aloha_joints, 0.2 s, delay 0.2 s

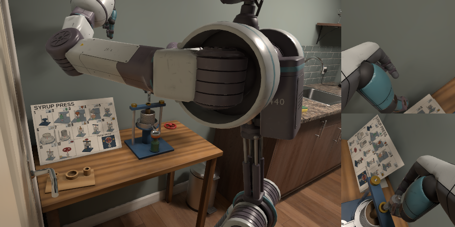R joints 59 64 -44 122 61 -71 26, 618 -261 344, 2 -1 -100, 91 40 1, 8, tips 22 37 153, 24 76 155, 9 56 78. L joints 98 10 -51 79 58 -93 26, 780 -121 625, 0 -1 -100, -86 51 0, 31, tips 22 -22 153, 22 -94 155, 8 -54 93. Torso joints 547. Base. Camera -184 685 705, 52 -77 -37, -80 -59 8
[1.714, 0.169, -0.894, 1.375, 1.011, -1.631, 0.458, 0.26, 0.022, -0.022, 0.153, 0.022, -0.094, 0.155, 0.008, -0.054, 0.093, 1.030, 1.110, -0.760, 2.130, 1.073, -1.238, 0.455, 0.07, 0.022, 0.037, 0.153, 0.024, 0.076, 0.155, 0.009, 0.056, 0.078, 0.547, 0.000, 0.000, 0.000]

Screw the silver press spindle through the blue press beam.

[1.714, 0.169, -0.894, 1.376, 1.011, -1.631, 0.459, 0.26, 0.022, -0.022, 0.153, 0.022, -0.094, 0.155, 0.008, -0.054, 0.092, 1.030, 1.102, -0.763, 2.121, 1.076, -1.239, 0.454, 0.00, 0.024, 0.048, 0.150, 0.026, 0.065, 0.152, 0.009, 0.056, 0.078, 0.547, 0.000, 0.000, 0.000]
